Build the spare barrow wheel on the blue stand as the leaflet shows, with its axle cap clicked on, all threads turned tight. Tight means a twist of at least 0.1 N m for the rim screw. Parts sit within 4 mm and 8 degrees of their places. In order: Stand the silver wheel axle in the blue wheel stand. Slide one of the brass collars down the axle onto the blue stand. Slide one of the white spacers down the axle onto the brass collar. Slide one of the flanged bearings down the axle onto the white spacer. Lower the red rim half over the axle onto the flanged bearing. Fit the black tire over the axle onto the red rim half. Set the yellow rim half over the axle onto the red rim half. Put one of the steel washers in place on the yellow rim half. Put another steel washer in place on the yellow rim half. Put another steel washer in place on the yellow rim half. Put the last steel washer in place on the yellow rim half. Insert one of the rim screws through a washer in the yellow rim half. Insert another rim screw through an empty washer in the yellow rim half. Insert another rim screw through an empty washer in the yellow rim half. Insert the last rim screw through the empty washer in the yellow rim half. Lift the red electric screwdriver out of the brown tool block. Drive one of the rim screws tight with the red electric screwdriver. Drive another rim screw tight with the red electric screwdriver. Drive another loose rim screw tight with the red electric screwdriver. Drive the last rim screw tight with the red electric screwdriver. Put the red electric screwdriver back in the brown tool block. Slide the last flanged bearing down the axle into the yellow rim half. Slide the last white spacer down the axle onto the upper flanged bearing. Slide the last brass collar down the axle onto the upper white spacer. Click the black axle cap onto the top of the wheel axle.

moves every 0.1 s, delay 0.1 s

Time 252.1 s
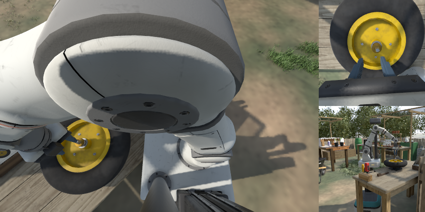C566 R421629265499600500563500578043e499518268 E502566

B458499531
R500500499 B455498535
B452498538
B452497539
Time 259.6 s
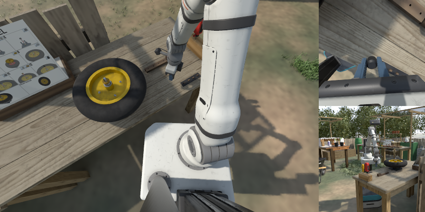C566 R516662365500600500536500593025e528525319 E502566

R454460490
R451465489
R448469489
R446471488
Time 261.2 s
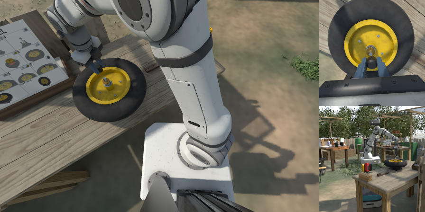C566 R434625346500600500536500593025e501522296 E502566

hold
hold
R501506499
R503512497
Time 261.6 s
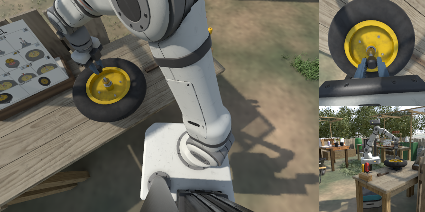C566 R434626346500600500536500593025e500523297 E502566

R503516496
R502518497
R501518499
R500515500
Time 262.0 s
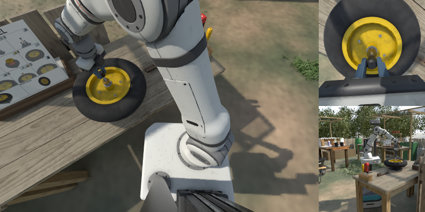C566 R435633345500600500536500593025e499524297 E502566

R500512500
R500510500
R500508500
R500507500
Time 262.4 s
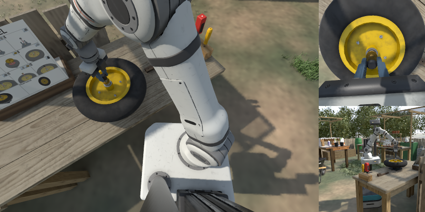C566 R435638345500600500536500593025e497525299 E502566

R500507500
R500507500
R500506500
R500505500
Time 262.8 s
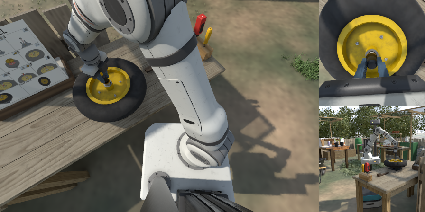C566 R435641345500600500536500593025e495526300 E502566

R500504500
R500505500
R500507499
R500509499
R501510500
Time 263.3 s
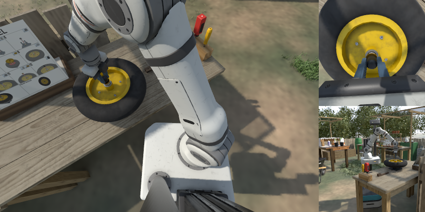C566 R435642345500600500536500593025e495527300 E502566

R501512500
hold
hold
hold
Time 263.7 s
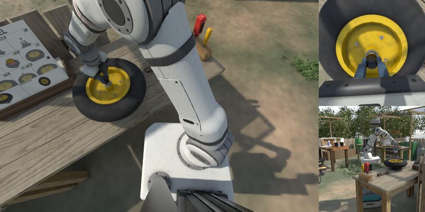C566 R435642345500600501536500593025e494527301 E502566

R500509499
R500507499
R501504499
R501502499
R501499499
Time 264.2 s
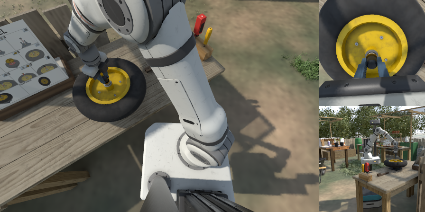C566 R435642345500600501536500593025e495527300 E502566

R500497499
hold
hold
hold
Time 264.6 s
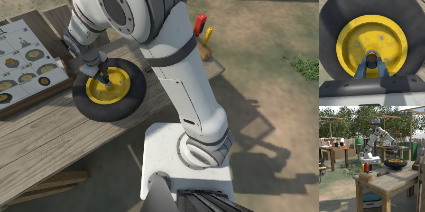C566 R435642345500600500536500593025e495526300 E502566

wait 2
R501500500
R501501500500500500517
hold
R500500499
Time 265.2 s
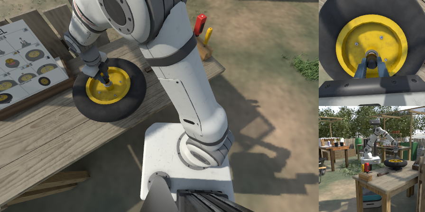C566 R435642345500600501536500593026e495526300 E502566

hold
hold
hold
R500498500
R500490500
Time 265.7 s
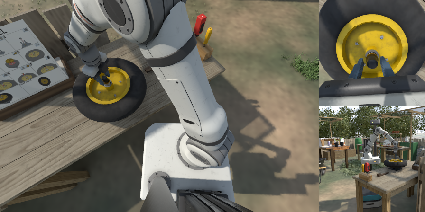C566 R435642345500600500536500593042e495526300 E502566

R501480499500500500528
R506472496
R513468491
R523468483
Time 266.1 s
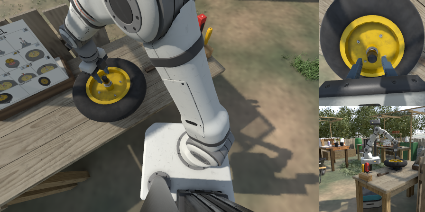C566 R436635344500600500536500593053e499524297 E502566

R531469477
R534469474
R534470474
R534471474
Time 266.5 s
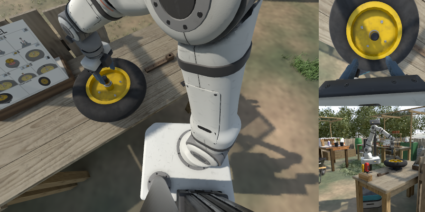C566 R448621335499600501536500593070e514515286 E502566

R532472476
R525478481
R516486488
R507494494
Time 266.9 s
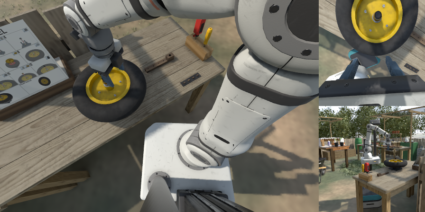C566 R461609325499600501536500593070e530510275 E502566

hold
R500500500
hold
hold
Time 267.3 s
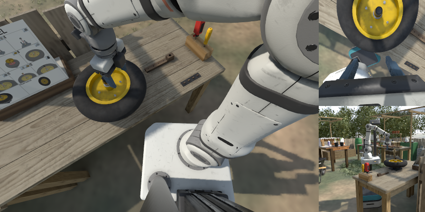C566 R463607324500600500536500593070e532510273 E502566

hold
hold
hold
hold
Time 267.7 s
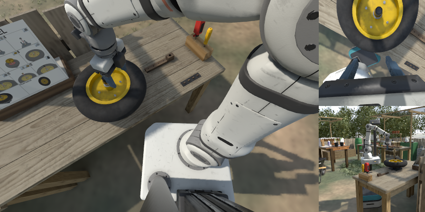C566 R463607324500600500536500593070e532510273 E502566

hold
hold
hold
hold
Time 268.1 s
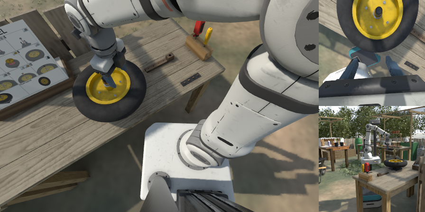C566 R463607324500600500536500593070e532510273 E502566

done
